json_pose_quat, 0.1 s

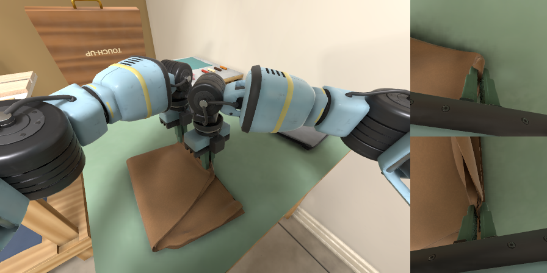R 538 -66 41, -1 0 -100, 51 -86 0, 7. L 663 3 43, 1 1 -100, 52 -86 0, 6. Base. Head -9 39. Camera 238 -13 385, 77 -12 -63, -15 -99 0
{"right": {"position": [0.538, -0.066, 0.041], "rotation": [0.001, 0.964, 0.265, -0.006], "gripper": 0.007}, "left": {"position": [0.663, 0.003, 0.043], "rotation": [0.002, -0.963, -0.269, -0.004], "gripper": 0.006}, "base": [0.000, 0.000, 0.000], "head": [-0.150, 0.681]}

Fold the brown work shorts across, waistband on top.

{"right": {"position": [0.541, -0.072, 0.036], "rotation": [0.021, 0.964, 0.265, 0.000], "gripper": 0.020}, "left": {"position": [0.668, -0.003, 0.038], "rotation": [-0.022, -0.963, -0.269, -0.008], "gripper": 0.020}, "head": [-0.149, 0.682]}
